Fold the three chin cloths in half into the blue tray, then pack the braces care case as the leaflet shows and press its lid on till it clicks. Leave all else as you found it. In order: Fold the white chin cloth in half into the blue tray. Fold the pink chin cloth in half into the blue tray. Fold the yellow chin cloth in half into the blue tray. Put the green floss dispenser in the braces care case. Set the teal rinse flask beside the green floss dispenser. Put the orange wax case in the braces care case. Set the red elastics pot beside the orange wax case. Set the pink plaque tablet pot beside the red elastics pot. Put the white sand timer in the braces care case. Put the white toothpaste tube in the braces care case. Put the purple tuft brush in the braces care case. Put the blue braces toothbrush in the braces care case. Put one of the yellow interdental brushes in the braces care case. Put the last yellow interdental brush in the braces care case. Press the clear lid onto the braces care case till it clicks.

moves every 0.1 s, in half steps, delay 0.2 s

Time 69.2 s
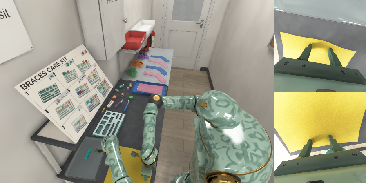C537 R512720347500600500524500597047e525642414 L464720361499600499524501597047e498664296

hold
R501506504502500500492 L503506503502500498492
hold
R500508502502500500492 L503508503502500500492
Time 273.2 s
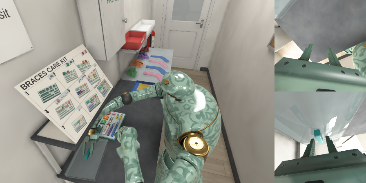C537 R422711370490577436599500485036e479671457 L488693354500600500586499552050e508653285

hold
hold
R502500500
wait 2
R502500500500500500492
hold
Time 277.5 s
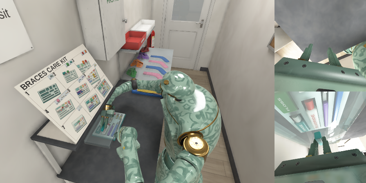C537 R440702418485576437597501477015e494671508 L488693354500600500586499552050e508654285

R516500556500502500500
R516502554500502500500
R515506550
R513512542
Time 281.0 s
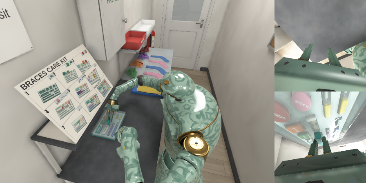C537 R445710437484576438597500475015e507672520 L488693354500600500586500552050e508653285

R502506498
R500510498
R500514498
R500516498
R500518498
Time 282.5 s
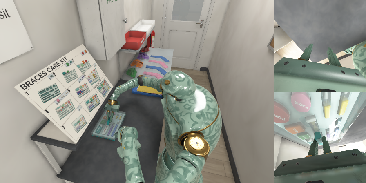C537 R445710437483576437597500475015e507672520 L489693354500600500586500552050e508654285

R499520496
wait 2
R500508498
R500514498
hold
R500512498
hold
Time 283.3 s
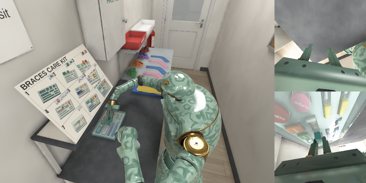C537 R445710437483576437597500475015e507672520 L488693354500600500586500552050e508653285

R500510498
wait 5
R500508498
R500506498
R500502500
hold
R500498500
hold
R500494500
hold
hold
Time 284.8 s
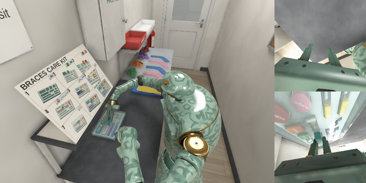C537 R445710437484576437597500475015e507672520 L488693354500600500586500552050e508653285

R502494500
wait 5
R500496502
R500498500
R502500500
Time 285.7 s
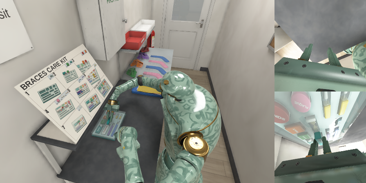C537 R445710436484577438597500475015e507672520 L488693354500600500586499552050e508653285

R502502500
hold
hold
hold
R502502500500500498529
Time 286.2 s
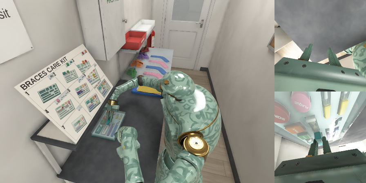C537 R444710436484576437597500475015e507672520 L488693354500600500586499552050e508653285

hold
R500502502
hold
hold
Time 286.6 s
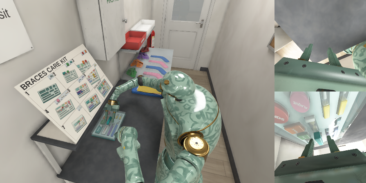C537 R445710436484576437597499475044e507672520 L488693354500600500586499552050e508653285

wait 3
R501488504
R502474508
R505462513
R508460519502500502500
R521470528504498499500
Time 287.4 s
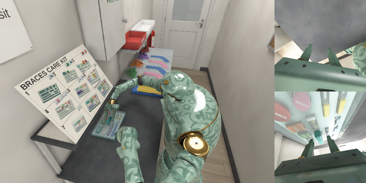C537 R445707438484576437597499475044e507670521 L488693354500600500586499552050e508653285

R534482535506496499500
R552490540508496498500
R564494541508496498500
R570494540508496498500
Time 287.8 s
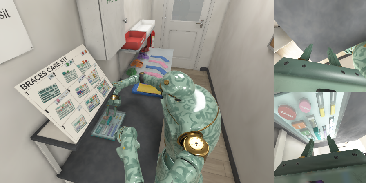C537 R450701444485578440597500476044e513665527 L488693354500600500586499552050e508653285

R570494540510494498500
R567494536510494498500
R565492533509496496500
R564490531511496495500
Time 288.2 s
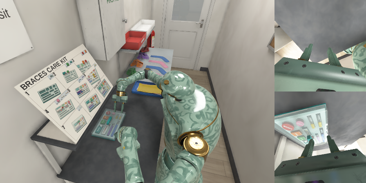C537 R465700453488582445598501479044e526659534 L488693354500600500586499552050e508654285

R566490529512496497500
R565490527512496497500
R565490527512496497500
R560490524510496498500
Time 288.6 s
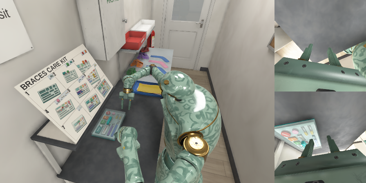C537 R479698459490587451598501482044e537651538 L488693354500600500586499552050e508653285

R555492519507498496500
R544492513505498497500
R531494510506498499500
R515498505
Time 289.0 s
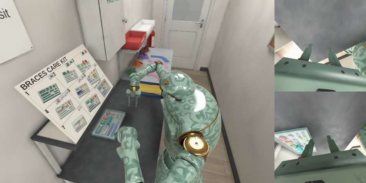C537 R491696464493590457599500484044e547644539 L488693354500600500586499552050e508653285

hold
R502500500
hold
hold
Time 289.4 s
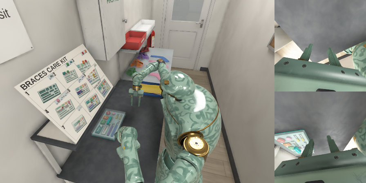C537 R494696465493591459599500484044e548643540 L488693354500600500586499552050e508653285

R500498500
hold
hold
hold
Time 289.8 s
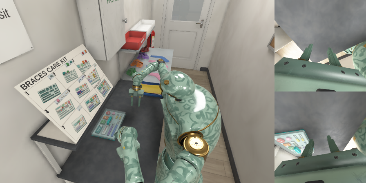C537 R494696465493591459599500484044e548643540 L488693354500600500586500552050e508653285

hold
hold
hold
hold
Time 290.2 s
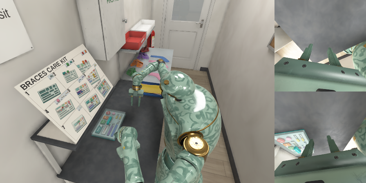C537 R494696465493591459599500484044e548643540 L488693354500600500586500552050e508653285

done
